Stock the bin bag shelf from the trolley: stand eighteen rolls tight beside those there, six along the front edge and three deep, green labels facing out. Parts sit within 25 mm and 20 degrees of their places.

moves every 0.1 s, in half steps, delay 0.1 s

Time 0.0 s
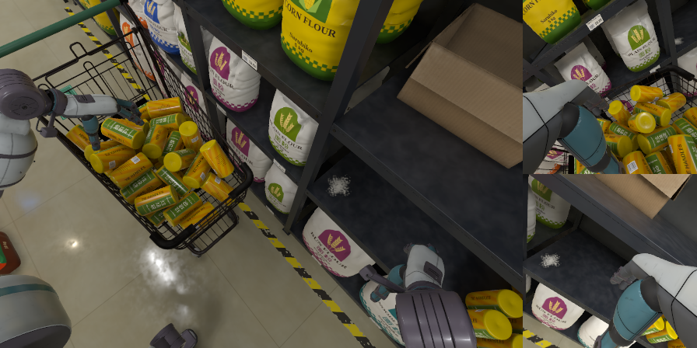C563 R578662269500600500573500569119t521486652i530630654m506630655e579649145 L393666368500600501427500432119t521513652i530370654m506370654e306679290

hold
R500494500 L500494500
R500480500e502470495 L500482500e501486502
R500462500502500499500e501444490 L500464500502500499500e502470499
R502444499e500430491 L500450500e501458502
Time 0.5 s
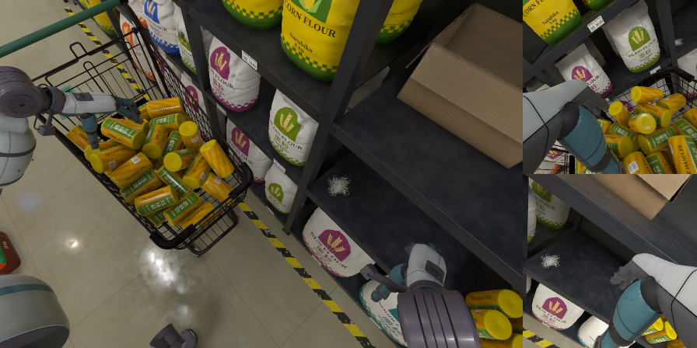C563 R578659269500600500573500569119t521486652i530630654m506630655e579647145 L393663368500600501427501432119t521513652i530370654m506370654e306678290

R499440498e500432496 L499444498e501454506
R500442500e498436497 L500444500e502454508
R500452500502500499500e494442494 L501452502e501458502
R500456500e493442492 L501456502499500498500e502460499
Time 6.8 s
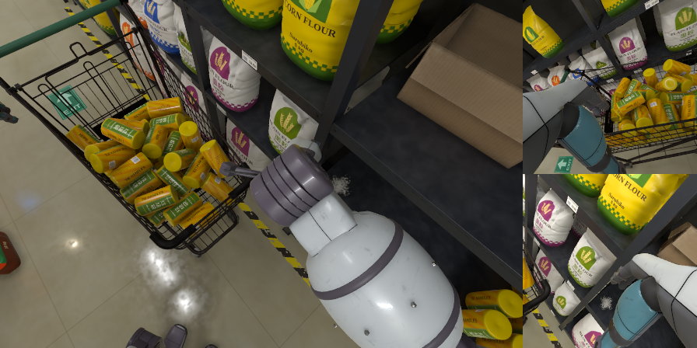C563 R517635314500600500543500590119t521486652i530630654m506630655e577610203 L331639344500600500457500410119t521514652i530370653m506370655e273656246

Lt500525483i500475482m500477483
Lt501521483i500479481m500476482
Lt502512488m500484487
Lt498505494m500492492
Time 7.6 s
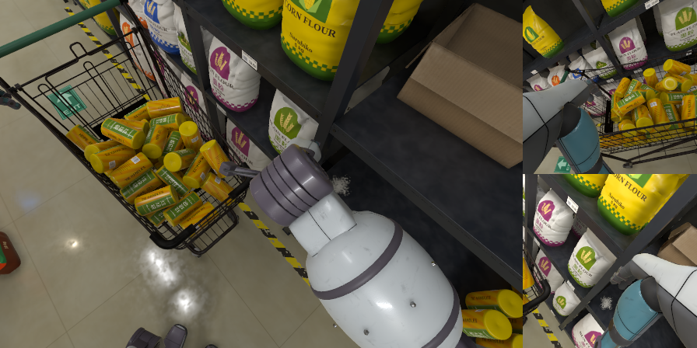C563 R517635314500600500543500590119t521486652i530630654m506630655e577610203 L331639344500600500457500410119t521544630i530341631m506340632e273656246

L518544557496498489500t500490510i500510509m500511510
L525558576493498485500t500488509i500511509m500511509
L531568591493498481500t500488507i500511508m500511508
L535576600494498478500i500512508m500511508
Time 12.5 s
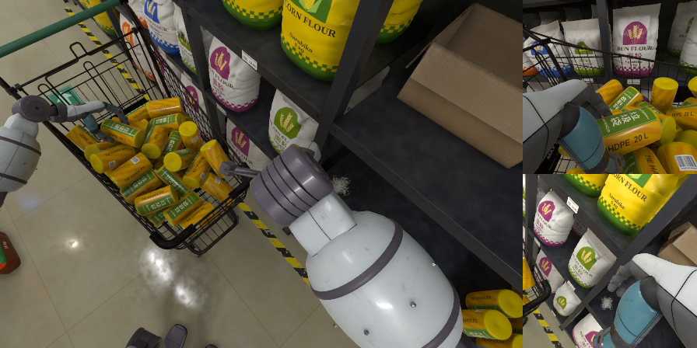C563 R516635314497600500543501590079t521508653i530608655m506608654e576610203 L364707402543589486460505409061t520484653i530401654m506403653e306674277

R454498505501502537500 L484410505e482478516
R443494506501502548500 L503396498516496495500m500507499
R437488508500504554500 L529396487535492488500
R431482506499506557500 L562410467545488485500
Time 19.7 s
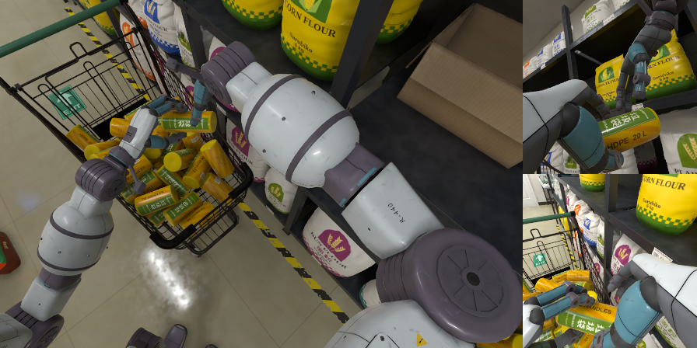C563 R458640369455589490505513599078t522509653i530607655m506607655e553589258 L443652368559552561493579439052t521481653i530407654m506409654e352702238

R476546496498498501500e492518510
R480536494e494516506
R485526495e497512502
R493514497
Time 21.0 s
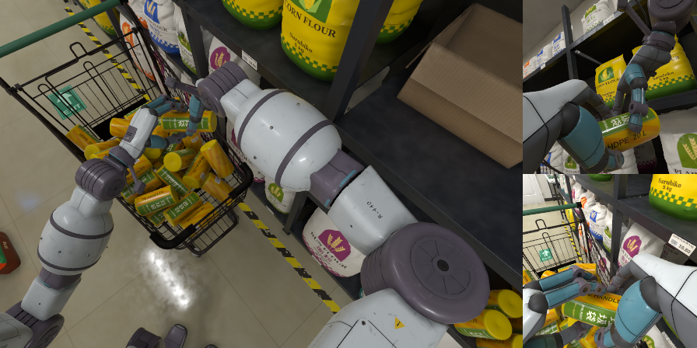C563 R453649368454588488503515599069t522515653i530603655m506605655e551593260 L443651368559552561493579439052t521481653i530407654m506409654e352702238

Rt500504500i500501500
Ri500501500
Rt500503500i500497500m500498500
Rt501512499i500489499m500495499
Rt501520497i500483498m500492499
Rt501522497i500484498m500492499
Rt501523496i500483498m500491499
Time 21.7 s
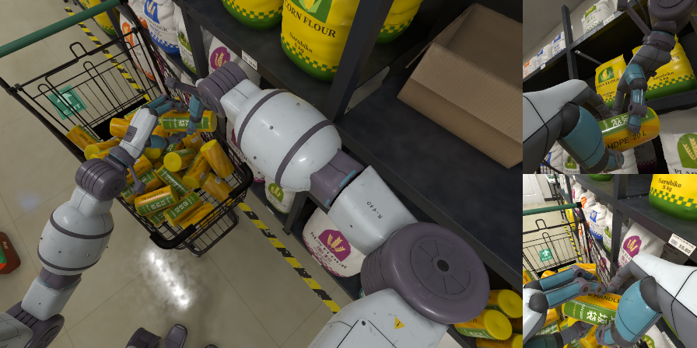C563 R453649368454588488503515599061t522520653i530600655m506603654e551593260 L443651368559552561493579439051t522480653i530407654m506410654e352702239

Rt502522496i500483498m500491499
Rt502522496i500483498m500491499
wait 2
Lt501488499i500508499m500502500e492498502
L498502501t500499500i500501500m500501500e484496505
Lt500501500i500499500m500499500e481496507
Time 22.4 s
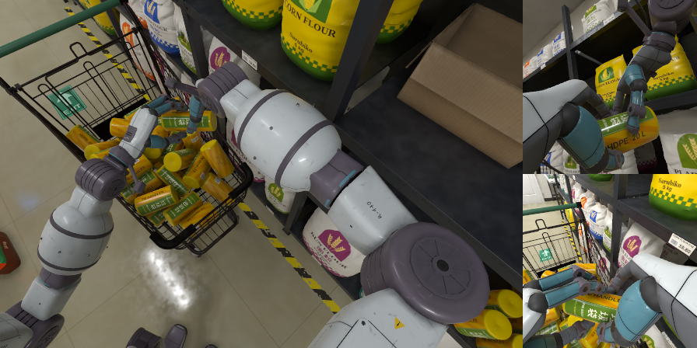C563 R453649368455588488503515599054t522523653i530597655m506600654e551593260 L443651368559552561493579439052t522481653i530407655m506410654e352702239

L497502499e481498507
Lt499499500m500499500e482498509
Lt499499500i500500499m500499500e482496509
R500496500 L500498500t499503500i500497500m500495500e482496509
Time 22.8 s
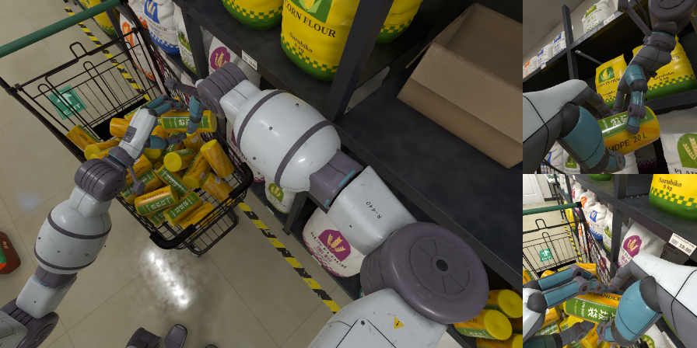C563 R453650368455588488503515599053t522524653i530596655m506599654e551593260 L443651368560552561493579439058t523484654i530404655m506408654e347701241

Lt499505500i500492500m500488500e482496509
L499500498t498509499i500488500m500484499
Lt499512499i500488500m500487500
L499498498t499510500i500490500m500490500
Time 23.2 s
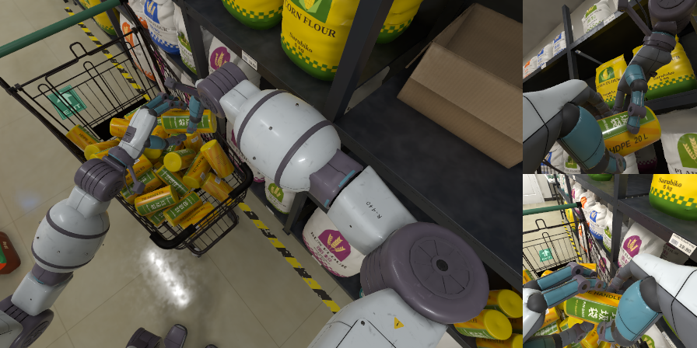C563 R453650368455588488503515599052t521525653i530596655m506598654e551593260 L443651368560552561493579439076t521491653i530394655m506394654e345700242

L497498495t500509500i500492500m500491500
L486486485t500504500m500494500
R503500498 L472476473
R518502487501500497500t503519496i499484497 L458478462495496503500
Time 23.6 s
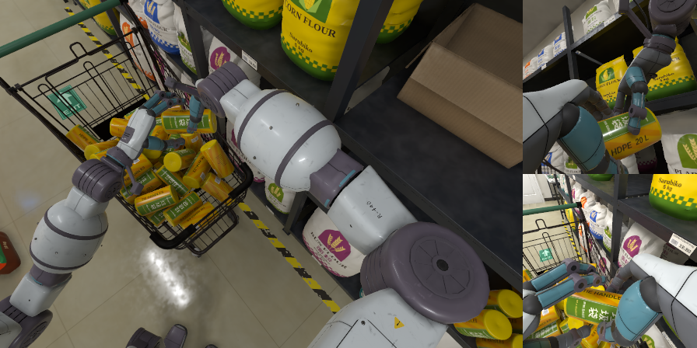C563 R453650368455588488503515599052t521525653i530596655m506598654e551593260 L442650367560552561493579439095t521501653i530385655m506385654e344700241

R537506473500500493500 L454490462488490507500
R564512455500500488500 L475526485475480513500e525508487
R584518442501500486500e548484441 L498562513464472517500e538506524
R600524437499500482500e553482429 L506568525459466520500e545502552
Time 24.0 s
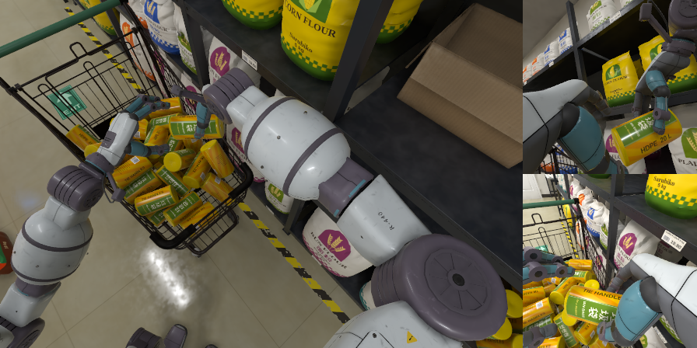C563 R462652361460591489504514599052t522525653i530596654m506598654e559592251 L433652361550563559496570429096t521501653i530384655m506384654e344701238

R605522434500500481500e551484422 L496556524456464520500e540494574
R605522430499500479500e548488417 L489550532456464520500e536486598
R604524425499500479500e545490417 L488550549456464520500e546482610
R603524426498500478500e541488417 L494554576455466518500e563474621
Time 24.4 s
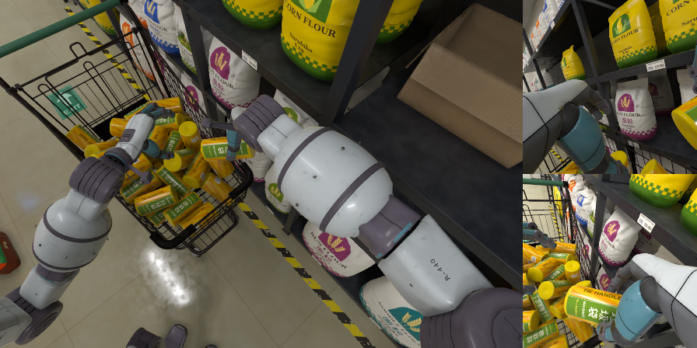C563 R485657347474596489507513599052t522525653i530596654m506598654e570589233 L431665367527585545509544411096t521501653i530384655m506384654e353699256

R605530427498500478500e535490416 L504562600455466515500e564462629
R605530430498500478500e531492416 L508562617460466515500e575454625
R604530428499500475500e528494415 L508558621463470513500e566444621
R602528425499502475500e524496416 L508548610470474511500e548438614
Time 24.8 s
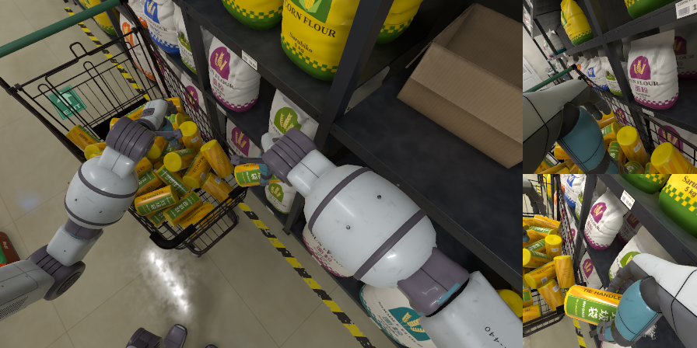C563 R508664332490599490509511599052t522525653i530596654m506598654e577588214 L430679387510597521529517406096t521501653i530384655m506384654e367690282

R601526423497502476500e520498413 L503534598477480509500e542442594
R599528424497500476500e517500415 L503526578483484506500e544454565
R600532426498500473500e513502417 L506520557488488503500
R600532426498502473500e510502419 L505510532
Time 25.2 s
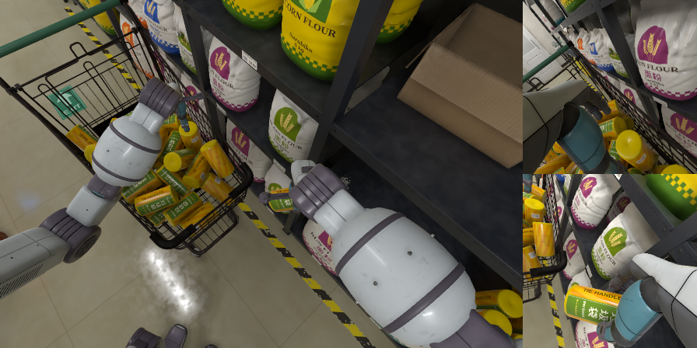C563 R531671316508599489512510599052t522525653i530596654m506598654e581588196 L431687406503600504542502409096t521501653i530384655m506384654e375679298

R599534424498502473500e507504419 L502504511
R598534422498500473500e503506419
R597534425498500473500e501506420
R597536425498502473500e497510425
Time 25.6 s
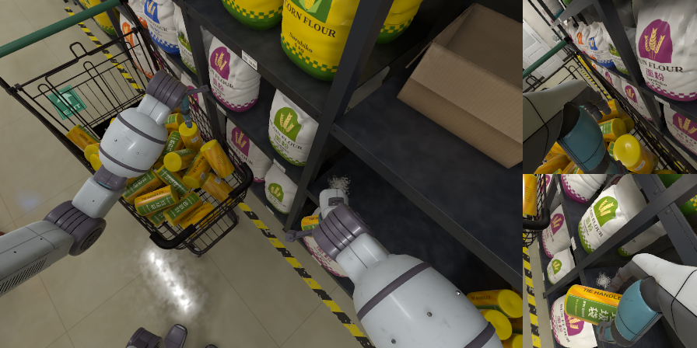C563 R554678300527596489514508599052t522525653i530596654m506598654e582589178 L431688408503600503543502410096t521501653i530384655m506384654e376679299

R596542423497502472500e495510430
R597538425498502469500e493506434
R596538423498502469500e491508438
R595540422498504469500e491508442
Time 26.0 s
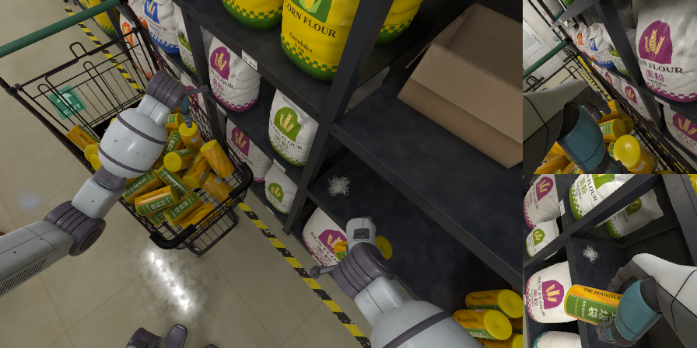C563 R575686284546588487517506598052t522525653i530596654m506597654e580591163 L431688408503600503543502410096t521501653i530384655m506384654e376678298

R592546421496504467500e492510451
R593546423496504467500e491512459
R592546424495504465500e492512467
R590552420494504464500t500519496e494514478
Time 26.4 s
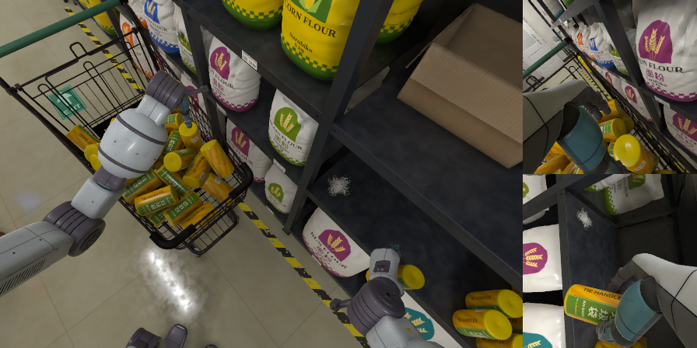C563 R597695267565574484521503598052t523525653i530596654m506597654e579593154 L431688408503600503543502410096t521501653i530384655m506384654e376679298

R588552426496504463500e497516495
R594546458496502467500
R599536498497502476500
R605522542497502488500
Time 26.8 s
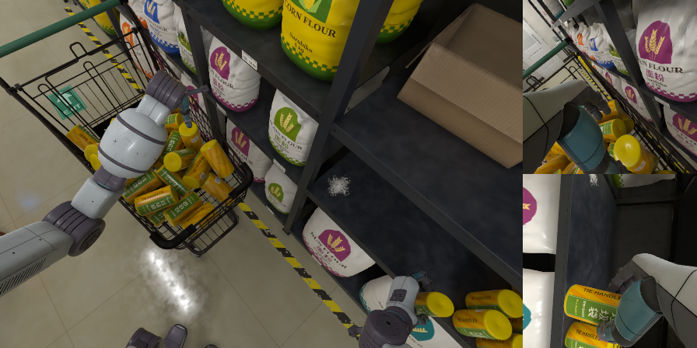C563 R618705255581556480524500597052t522524653i530596654m506597654e579597156 L431688408503600503543502410096t521501653i530384655m506384654e376679298

R604512572e512514577
R603502585
R597500584
R586502572
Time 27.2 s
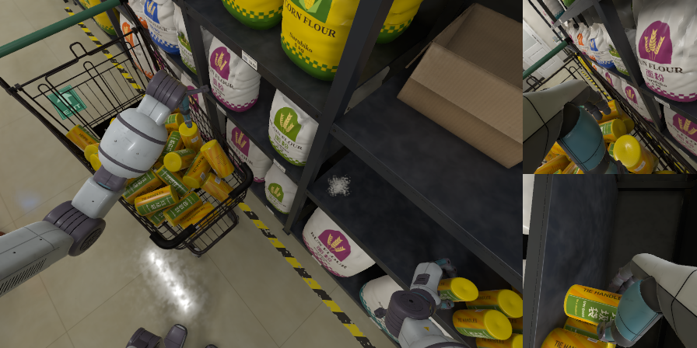C563 R640708269582553478525501597052t522524653i530596654m506597654e580601172 L431688409502600503543502410096t521501653i530384655m506384654e376679298

R573500563e501512567
R556498550e499508557
R540498539e499506545
R519498524e499506522
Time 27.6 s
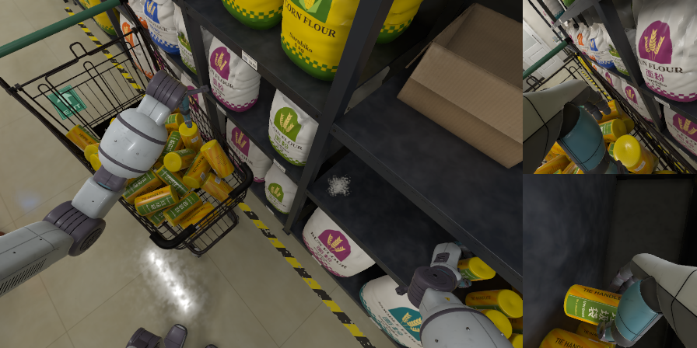C563 R654709280582553478525501597052t522524653i530596654m506597654e580602182 L431688408502600503543502410096t521501653i530384655m506384654e376679298

Re500504507
R498496501502500499500
hold
hold
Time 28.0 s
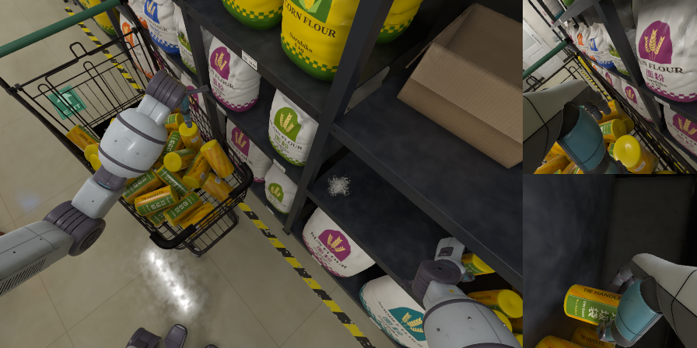C563 R657708282582553479525500597052t522524653i530596654m506597654e580603185 L431687408503600503543502410096t521501653i530384655m506384654e376679298

hold
hold
R499496503
hold
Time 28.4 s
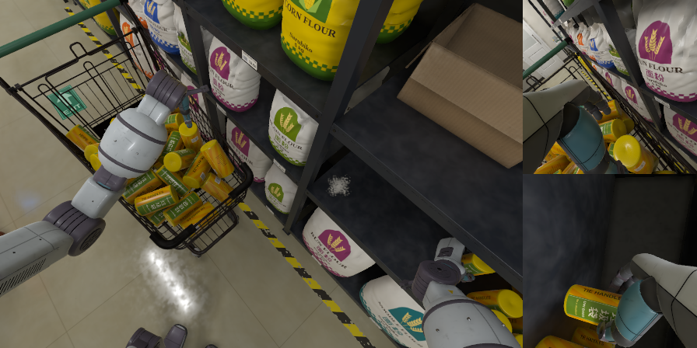C563 R657709282582553479525500597052t522524653i530596654m506597654e580603185 L431688408503600503543502410096t521501653i530384655m506384654e376679298

hold
hold
R512508500 L499524503498500501500
R528518500498498501500 L498550504497498502500
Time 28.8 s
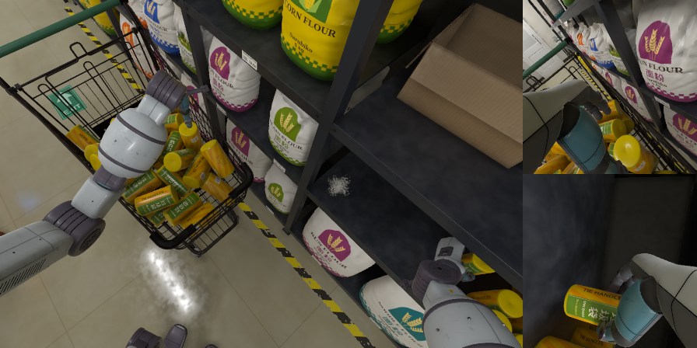C563 R657708283582553479525500597052t522524653i530596654m506597654e580604186 L431688408502600503543502410096t521501653i530384655m506384654e376679298

R539528500497496499500 L498580504
R547530500497496499500 L500592504499500503500e485512486
R547534500 L501592502e471508494
R548530499498496501500 L498580501e473504498
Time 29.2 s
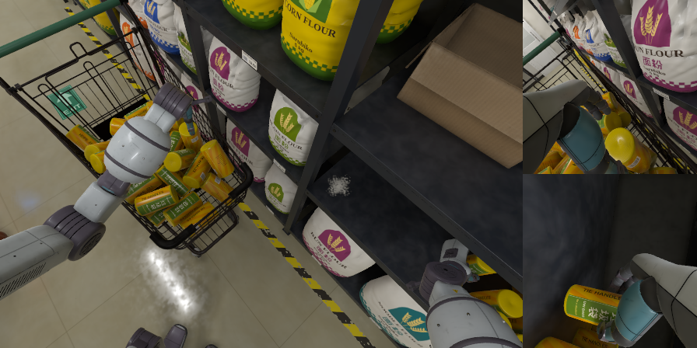C563 R666715283583552479523502597052t522524653i530596654m506597654e579609192 L431705409500600501544501410096t521501653i530384655m506384654e373681296

R547530500 L497564499e486506492
R546526498497498499500 L499544498e495506491
R532524499 L500522500
R519516500
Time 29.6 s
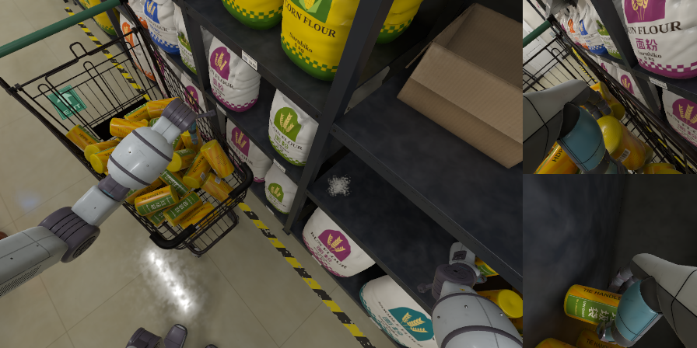C563 R676721283583552480521504598052t522524653i530596654m506597654e576615199 L431718409500600501543501410096t521501653i530384655m506384654e371682294

R507506500
R502506499
hold
R500506500 L503500501
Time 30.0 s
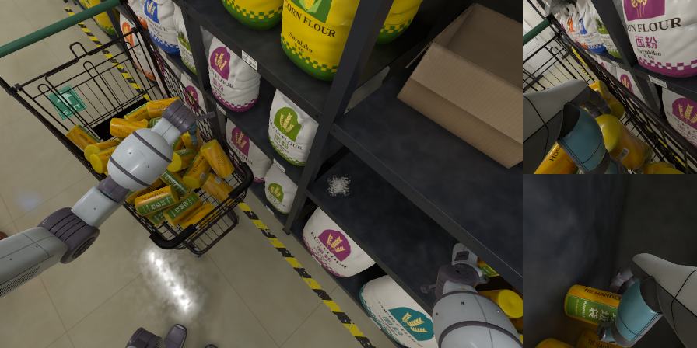C563 R677722283583552480521503598052t521524653i529596654m506597654e576616200 L431718409501600501544501410096t521501653i530384655m506384654e371682294

hold
hold
hold
L503498501
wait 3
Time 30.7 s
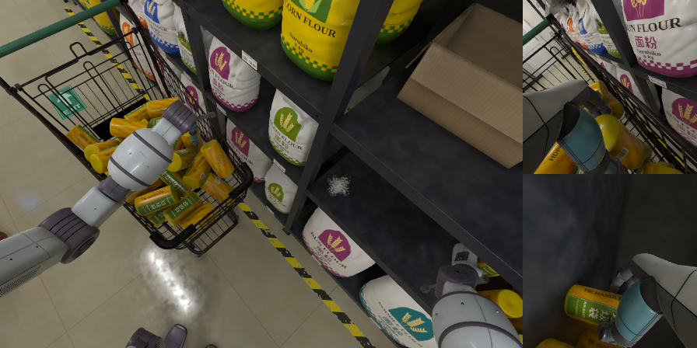C563 R677722283583552480521503598052t521524653i529595654m506597654e576616199 L431718409501600501543501410096t521501653i530384655m506384654e371682294

L501502502
L499506503
L498510504497500499500
Rt503520496m500497500 L496510505
L497510507
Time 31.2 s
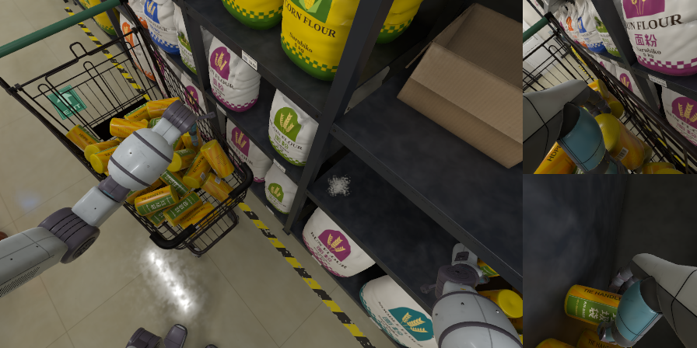C563 R677722283583552480521503598052t521524653i529595654m506597654e576616199 L430719410501600500544500410096t521501653i530384655m506384654e371682295

L498508504
hold
hold
hold
R500502500500500500500
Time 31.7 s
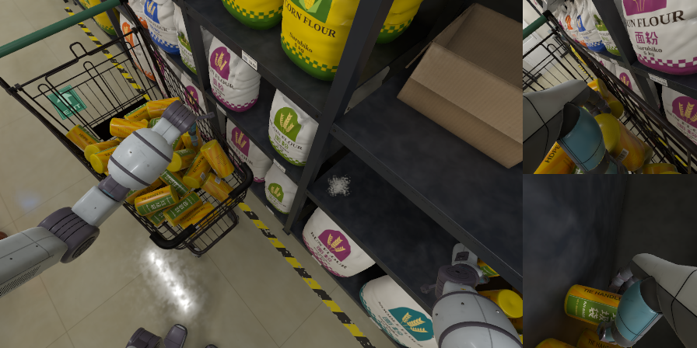C563 R677722283583552480521503598052t521524653i529595654m506597654e576616199 L430720410501600500543500410096t521501653i530384655m506384654e371682295

hold
hold
hold
R500500500500500500500
hold
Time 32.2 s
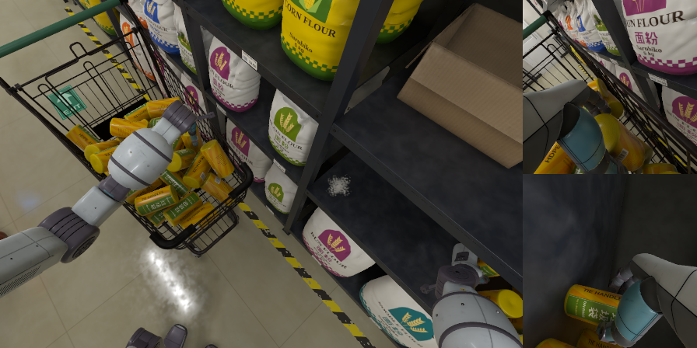C563 R677722283583552481521503598052t522524653i529596654m506597654e576616199 L430720410501600500543500410096t521501653i530384655m506384654e371682295

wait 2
Rt502514498i500490499m500498500 Lt500496500i500502500m500502500
Rt500504500i500497500m500499500 Lt500494500i500505500m500505500
Rt500499500i500501500m500501500 Lt500494500i500505500m500505500
Lt500494500i500505500m500505500
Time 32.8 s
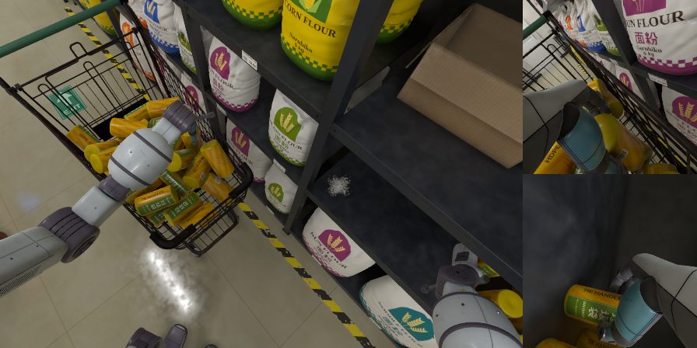C563 R677722283583552481521503598054t522523653i529596655m506598655e576616199 L430720410501600500543500410089t521497653i530387655m506387654e371682295

Rm500501500 Lt500494500i500505500m500505500
Rt500501500i500501500m500501500 Lt500495500i500505500m500505500
Rt500499500i500503500m500504500 Lt500500501i500505500m500505500
Rt500492500i500507500m500508500 Lt500501500i500505500m500505500
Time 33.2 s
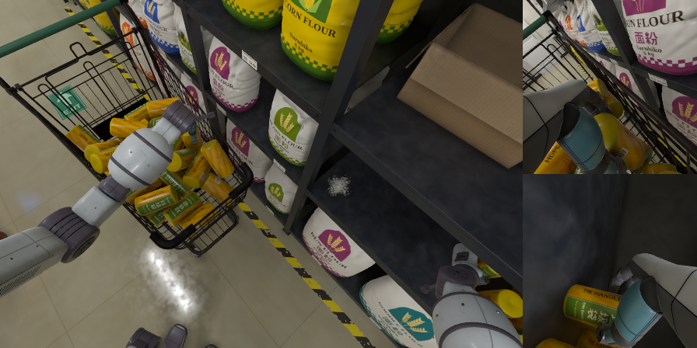C563 R677722283583552481521503598058t522520653i529598654m506599655e576616199 L430720410501600500543500410079t521492653i530392655m506392654e371682295

Rt500487500i500511500m500510500 Li500505500m500505500
Rt500487500 Lt500501500i500505500m500505500
Rt500493500i500504500m500503500 Li500505500m500505500
Rt500499500i500499500m500499500 Li500505500m500505500
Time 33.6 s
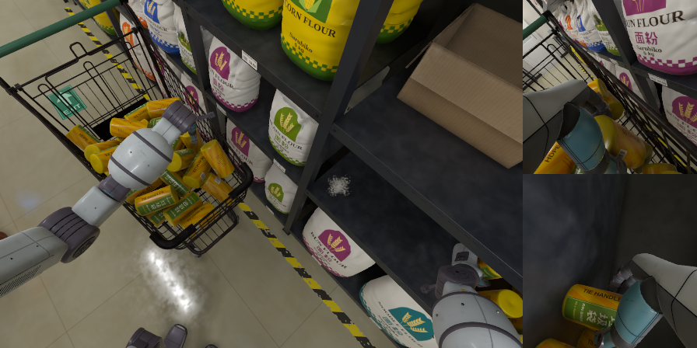C563 R677722283583552481521503598079t522509653i530609655m506609655e576616199 L430720410501600500543500410074t521493653i530398655m506398654e371682295

Li500505500m500505500
Ri500499500 Li500505500m500505500
Li500505500m499500500
Li500505500m500499500
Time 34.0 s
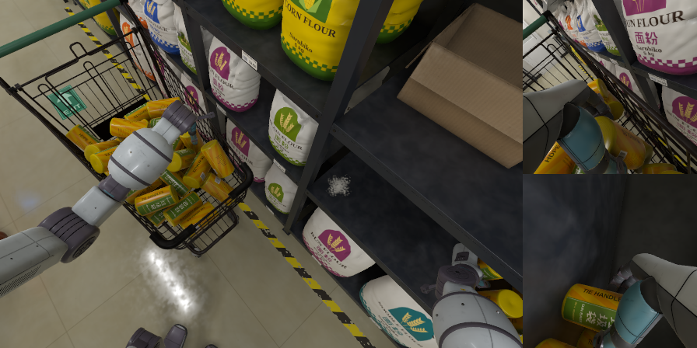C563 R677722283583552481521503598080t522508653i530608655m506608655e576616199 L430720410501600500543500410070t521494653i530405655m506403655e371682295

Li500505500
Lt500495500i500502500m500502500
Lt501485500i500507499m500505499
Lt501476499i500512497m500508498
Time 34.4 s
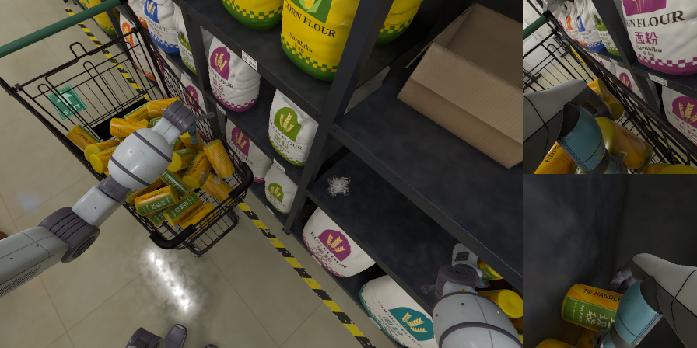C563 R677722283583552481521503598080t522508653i530608655m506608655e576616199 L430720410501600500543500410068t521494653i530408655m506403655e371682295

Lt501475498i500514497m500508498
Lt501475498i500517497m500510498
Lt502475498m500510498
Li499517496m500510498
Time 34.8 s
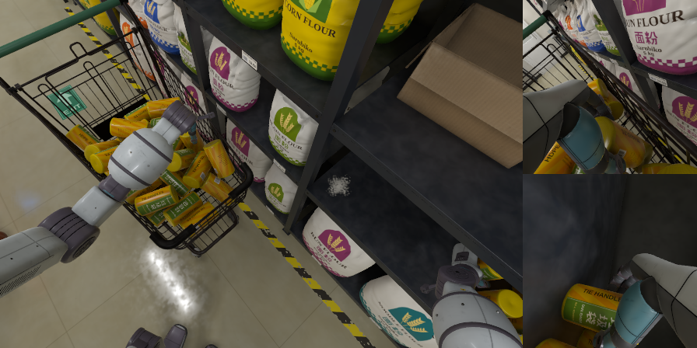C563 R677722283583552481521503598080t522508653i530608655m506608655e576616199 L430721410501600500543500410061t521489653i530410654m506406654e371682295

hold
hold
hold
R502502499498500501500
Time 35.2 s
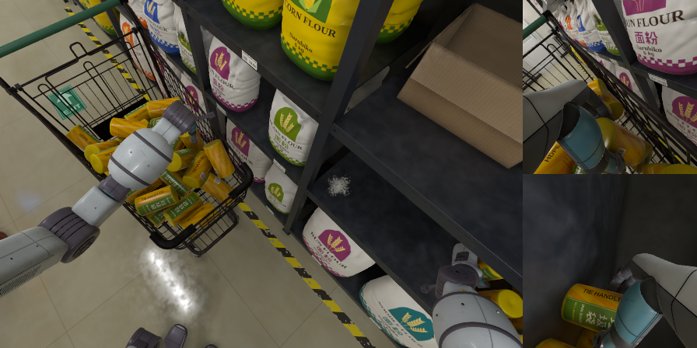C563 R677722283583552481521503598080t522508653i530608655m506608655e576616199 L430721410501600500543500410055t521487653i529412654m506409654e371682295

R501504497
Lt502475497i500518497m500509499
hold
hold
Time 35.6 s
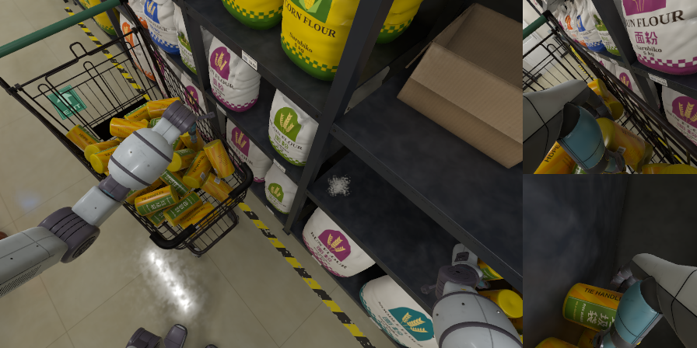C563 R677723282583552480521504598080t522508653i530608655m506608655e576616199 L430721410501600500543500410053t521485653i529413654m506411654e371682295

R497498502 L499496498
R481492504 L497478499
R462484507 L497454499
R437474503 L498424501
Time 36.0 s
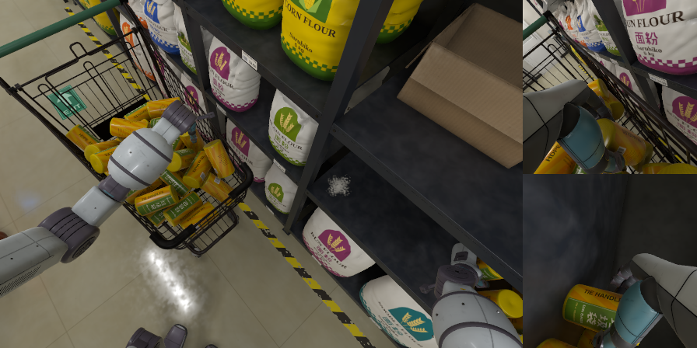C563 R675722283583552480521504598080t522508653i530608655m506608655e577614197 L430718410501600500544500410051t521485654i530415655m505412654e371681295

R415470495 L499402498
R399474468e515458428 L495384499501506502500
R388484439e511462414 L488382496502516503500e474478530
R386490424e505468408 L474408492507534508500
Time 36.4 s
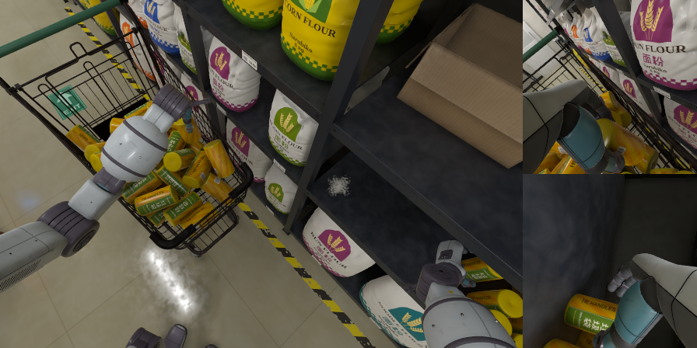C563 R656716279583552480521503598080t522508653i530608655m506608655e580606182 L429697410500600501541501409050t521485654i530415655m505413654e369678300

R385488422e501474413 L465438488511548507500
R383492426500500500500e497480422 L465462484512556509500
R378492438502496499500e495486433 L470462481512556509500
R374498469502488496500e495496456 L478456478511556507500
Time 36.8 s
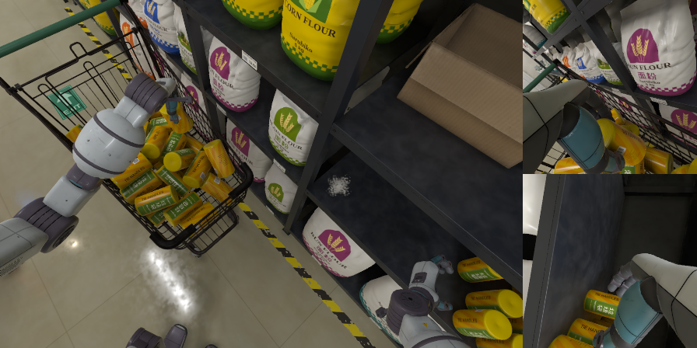C563 R634714265583552481520503598080t522508653i530608655m506608655e580602168 L423685408496600509512509401050t521485654i530415655m505413654e355677300

R368510498503478493500e497510483 L484462474511558507500
R366514518505472492500e498518501 L492462472511558507500
R366510525506470491500e498520513 L497460472510558508500
R365506528506470491500e498522520 L499458468509558506500
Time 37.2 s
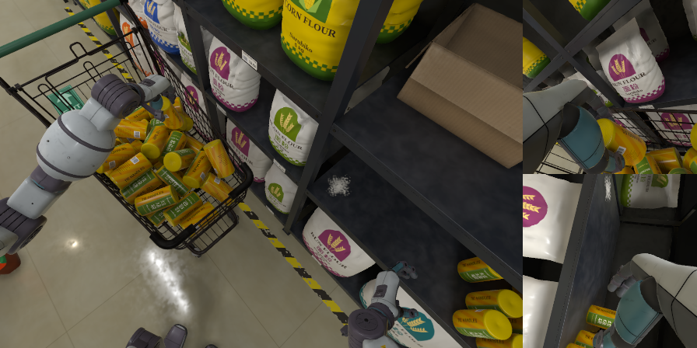C563 R603714264587549498504498600080t522508653i530608655m506608655e579604163 L420675402495598522465519408050t521485654i530415655m505413654e331672299

R365502528505470490500e498526524 L501458467509558506500
R367498531507470489500e499528533 L508460463509556506500
R369494535507468489500e497530534 L512462462507556508500
R371490538505468490500e497530537 L518460461506558506500
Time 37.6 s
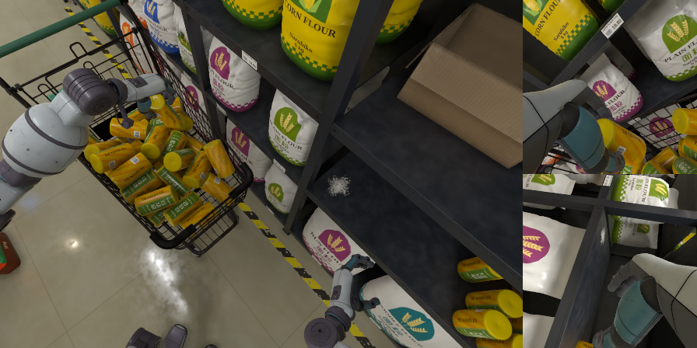C563 R578713270589543517484494599080t522508653i530608655m506608655e579608168 L421667396499596529433521428050t521485654i530415655m505413654e320666300

R374490539505468490500e496530544 L520458460506558506500
R375486540507468489500e496532547 L525460457504558507500
R376480542507468489500e494530548 L530456456504558507500
R376478542507468489500e489540537 L535458453504558507500
